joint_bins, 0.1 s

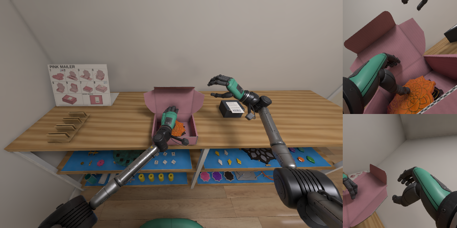R joints 40 24 -1 63 123 -69 -95, 632 -204 256, 54 76 -37, 5 40 91, 46, tips 15 16 124, 21 78 125, 4 78 125, -13 78 121, -28 81 109. L joints 24 12 -44 87 -51 -30 73, 605 -20 79, 72 -17 -67, -65 17 -74, 85, tips 16 2 123, 21 -99 126, 4 -98 126, -12 -99 122, -28 -99 105. Torso joints 285. Base. Head 0 37. Camera 121 0 547, 74 0 -67, 0 -100 0

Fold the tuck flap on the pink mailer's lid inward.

124 130 127 134 125 139 143 123 128 128 128 128 128 128 128 128 128 128 128 128 128 128 128 128 128 128 128 128 128 128 255 128 128 128 128 128 128 128 128 128 128 128 128 128 128 128 128 128 128 128 128 128
